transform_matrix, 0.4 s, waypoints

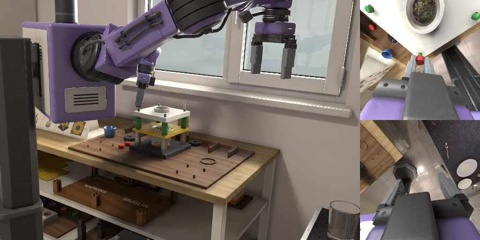R 450 -400 419, 0 0 -100, 0 -100 0, 94. L 408 252 217, -15 8 -98, -50 -87 0, 23. Base. Camera -255 -1058 515, 54 81 -24, 84 -54 4
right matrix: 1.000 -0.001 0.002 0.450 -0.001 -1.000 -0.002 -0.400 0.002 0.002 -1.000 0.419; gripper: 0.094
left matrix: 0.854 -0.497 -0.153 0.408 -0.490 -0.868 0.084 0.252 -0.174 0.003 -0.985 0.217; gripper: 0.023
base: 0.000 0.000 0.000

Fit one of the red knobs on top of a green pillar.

left matrix: 0.854 -0.498 -0.150 0.408 -0.491 -0.867 0.083 0.253 -0.171 0.002 -0.985 0.191; gripper: 0.000
